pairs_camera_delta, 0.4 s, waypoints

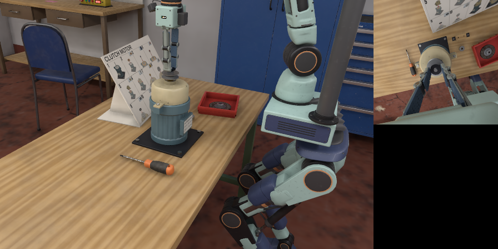R -54 -205 1064, -4 89 46, 42 -41 81, 33. Base. Camera 606, 4 -88 -46

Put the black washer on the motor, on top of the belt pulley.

position x=+0 y=+6 z=+3 rotation rx=+0.0 ry=+0.0 rz=+0.1 grip=-32 | base forward=+0 left=+0 turn_left=+0.0
